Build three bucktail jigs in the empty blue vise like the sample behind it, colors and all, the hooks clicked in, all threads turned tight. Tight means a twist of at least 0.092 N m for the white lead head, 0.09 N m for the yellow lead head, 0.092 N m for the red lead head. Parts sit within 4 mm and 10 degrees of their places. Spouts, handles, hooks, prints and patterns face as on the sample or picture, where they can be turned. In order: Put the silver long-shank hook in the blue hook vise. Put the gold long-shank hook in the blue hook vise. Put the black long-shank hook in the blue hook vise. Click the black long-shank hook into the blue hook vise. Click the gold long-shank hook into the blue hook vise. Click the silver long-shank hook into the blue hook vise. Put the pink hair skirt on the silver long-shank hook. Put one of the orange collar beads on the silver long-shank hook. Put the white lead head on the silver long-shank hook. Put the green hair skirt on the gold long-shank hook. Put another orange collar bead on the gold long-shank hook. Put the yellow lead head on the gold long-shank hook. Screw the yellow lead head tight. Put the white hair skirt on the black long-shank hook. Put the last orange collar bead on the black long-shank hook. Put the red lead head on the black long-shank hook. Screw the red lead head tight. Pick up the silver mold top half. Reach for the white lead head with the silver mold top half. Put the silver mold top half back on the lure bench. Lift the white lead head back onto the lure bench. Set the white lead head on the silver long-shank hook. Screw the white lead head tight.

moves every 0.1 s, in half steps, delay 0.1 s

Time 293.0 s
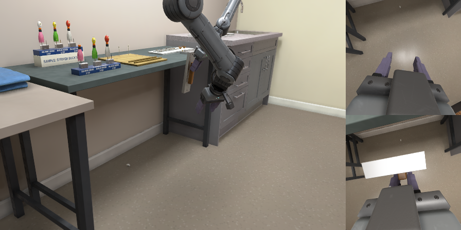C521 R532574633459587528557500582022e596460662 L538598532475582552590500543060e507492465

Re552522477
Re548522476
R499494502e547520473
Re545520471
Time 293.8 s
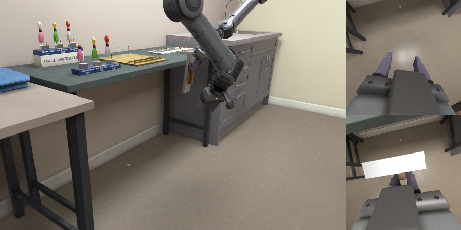C521 R532574633459587528557500582022e617470650 L538598532475582551590500543060e507492465

Re539522455
Re536522452
Re535524449
Re532524445
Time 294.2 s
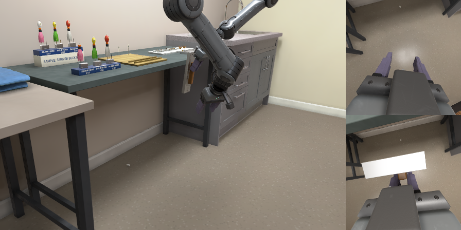C521 R532574633459587528557500582022e625475640 L538599532475582552590500543060e507492465

Re529524440
Re526522435
Re524524430
Re519524424
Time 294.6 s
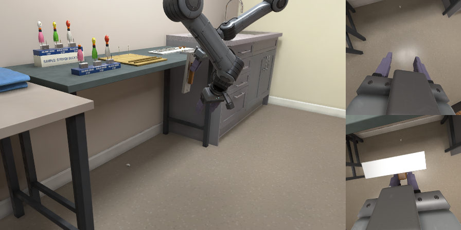C521 R532574633459587528557500582022e631480627 L538599532475582552590500543060e507492465

Re514522421
Re508520417
Re503520416
Re499514429
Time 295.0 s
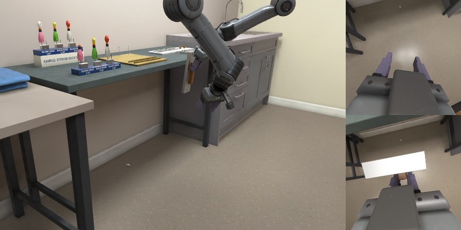C521 R532574633459587528557500582022e634485609 L538599532475582552590500543060e507492465

hold
R501494502
hold
hold
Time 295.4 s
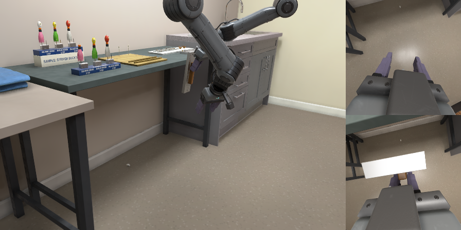C521 R532574633459587529557500582022e634487600 L538599532475582552590500543060e507492465

hold
R498498499 L499502502
R498502501e501508496 L499506502e498506501
R499508502e502514494 L499512502e498514499
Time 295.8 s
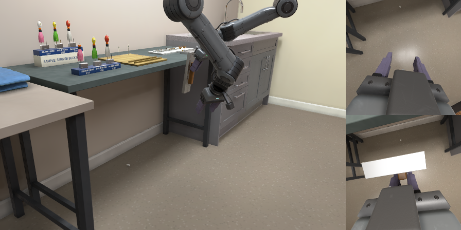C521 R532575633459587528557500582022e634487600 L538599532475582552590500543060e507492465

R500514500e505520497 L500520500e499520498
R500520500e504524501 L502526501e498526499
R500526500e504530501 L499532502e498532499
R499532502e502536501 L498536501e498538499
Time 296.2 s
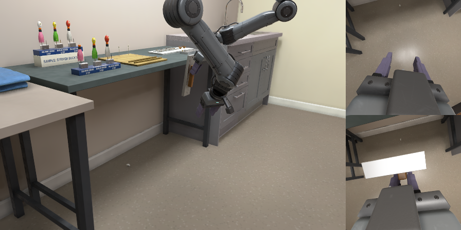C521 R532580633459587528557500582022e634492600 L538604532475582552590500543060e507497465

R499538502e502540499 L500542500e500540500
R500544500e501542498 L500548500e504542501
R500546500e498542499 L499552502e505544504
R499542502e500540500 L499548502e503542503
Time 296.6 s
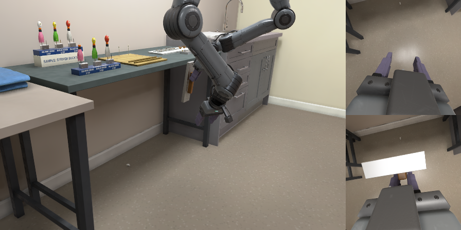C521 R532590633459587528557500582022e633501600 L538614532475582552590500543060e508506465

R499534502e502538499 L499540502e500540500
R499532502e504538499 L500538500e499538498
R500534500e504538499 L498538499e499540498
R500536500e504538501 L498540499e498540499
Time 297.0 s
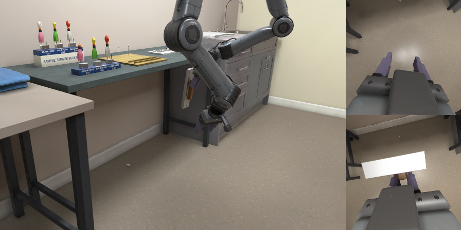C521 R532599633459587528557500582022e633510600 L538623532475582552590500543060e508515466

R500536500e502538501 L499542502e500540500
R499534502e504538499 L499540502e500540500
R501532502e504538499 L499536502e499540498
R499534502e504538499 L499540502e498540499
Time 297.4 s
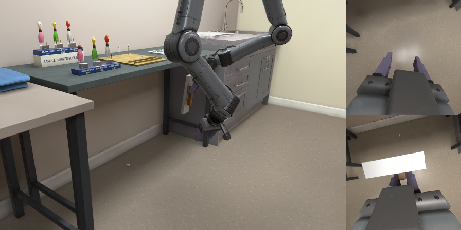C521 R532608633459587528557500582022e633519600 L538632532475582552590500543060e508524466

R500536500e502540499 L500540500e498540499
R499538502e502540499 L499542502e500540500
R500536500e502538501 L500542500e500540500
R500534500e504538501 L500540500e500540500
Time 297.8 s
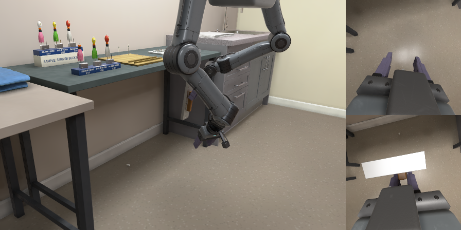C521 R532617633459587528557500582022e633528600 L538642532475582552590500543060e508533466

R499532502e504538499 L499538502e498540499
R499534502e504538499 L499538502e499540498
R499536502e502540501 L499542502e500540500
R500536500e502540501 L500542500e500540500
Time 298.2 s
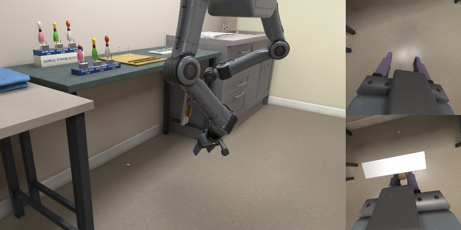C521 R532626633459587528557500582022e633537600 L538650532475582552590500543060e508542466

R499534502e502540499 L499540502e498540499
R499536502e502540499 L499540502e500540500
R500536500e502538501 L498540501e500540500
R500534500e504538501 L500538500e498538499
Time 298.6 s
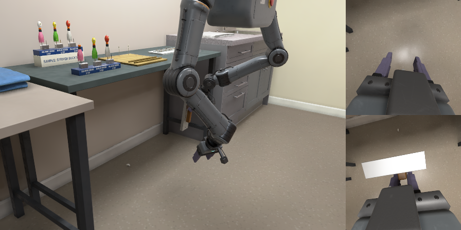C521 R532635633459587528557500582022e633546600 L538659532475582552590500543060e508551466

R499536502e502538499 L500540500e500540500
R499536502e502538499 L499540502e500540500
R499532502e504538499 L499538502e499538498
R499532502e504538501 L499538502e499540498
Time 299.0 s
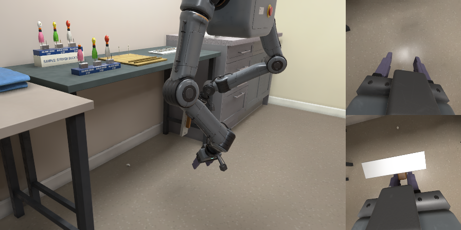C521 R532644633459587528557500582022e633555600 L538668532475582552590500543060e508560466

R500534500e504538501 L500540500e498540499
R500536500e502538499 L499540502e500540500
R499536502e502538499 L499542502e502540501
R499534502e502538499 L499540502e500540500
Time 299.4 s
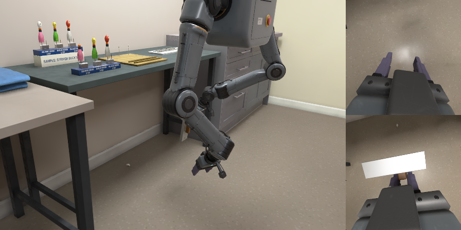C521 R532653633459587528557500582022e633563600 L538677532475582552590500543060e508569466

R499534502e504538501 L499538502e498540499
R500536500e502540501 L499540502e498540499
R500536500e502540499 L500542500e500542500
R499536502e502540499 L500542500e500542500
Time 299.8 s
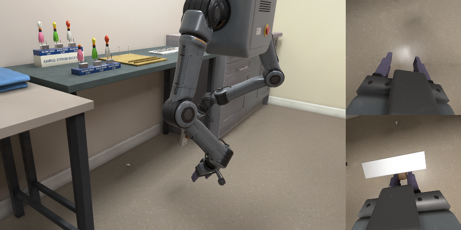C521 R532662633459587528557500582022e633572600 L538686532475582552590500543060e508578466

R501536502e502540501 L500540500e498540499
R499534502e504538501 L499538502e497540497
R500526500e506538500 L499532502e495538496
R499520502e508532500 L499526502e493534496
